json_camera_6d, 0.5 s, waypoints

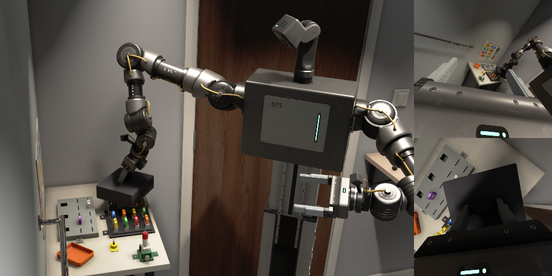R -319 150 2020, -45 73 51, 39 -36 85, 58. L 245 142 1335, -96 -9 26, 26 -58 78, 110. Base. Camera 1108, 5 -91 -40
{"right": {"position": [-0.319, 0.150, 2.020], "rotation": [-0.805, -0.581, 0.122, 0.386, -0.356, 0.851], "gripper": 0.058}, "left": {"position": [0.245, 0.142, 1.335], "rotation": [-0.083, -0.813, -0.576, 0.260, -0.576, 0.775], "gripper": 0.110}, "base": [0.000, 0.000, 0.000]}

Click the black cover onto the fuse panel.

{"right": {"position": [-0.298, 0.184, 1.943], "rotation": [-0.869, -0.390, -0.304, -0.134, -0.406, 0.904], "gripper": 0.049}, "left": {"position": [0.246, 0.142, 1.335], "rotation": [-0.082, -0.813, -0.576, 0.260, -0.576, 0.775], "gripper": 0.110}, "base": [0.000, 0.000, 0.000]}
